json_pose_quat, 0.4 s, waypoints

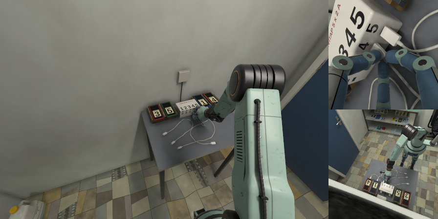R 581 -237 49, 72 2 -70, -70 -1 -72, 7, tips 0 -12 147, 10 7 146, -9 6 146. Base. Camera 49 184 713, 68 -23 -70, -32 -95 0
{"arm": {"position": [0.581, -0.237, 0.049], "rotation": [0.280, -0.658, 0.646, -0.269], "gripper": 0.007, "thumb": [0.000, -0.012, 0.147], "index": [0.010, 0.007, 0.146], "middle": [-0.009, 0.006, 0.146]}, "base": [0.000, 0.000, 0.000]}

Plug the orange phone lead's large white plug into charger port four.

{"arm": {"position": [0.588, -0.236, 0.049], "gripper": 0.009, "thumb": [0.000, -0.013, 0.147], "index": [0.011, 0.006, 0.146], "middle": [-0.011, 0.007, 0.147]}}
